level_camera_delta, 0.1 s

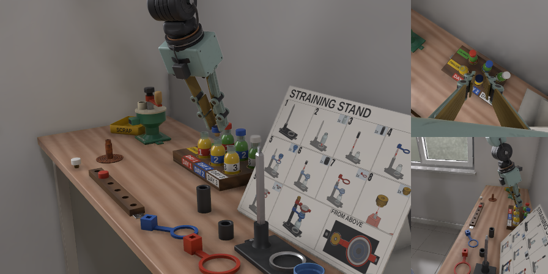R 7 406 1529, 25 91 34, 80 0 -60, 25. Base. Camera 554, -1 28 96, 100 5 0

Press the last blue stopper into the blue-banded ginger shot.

R500510500500500500475 B500500500
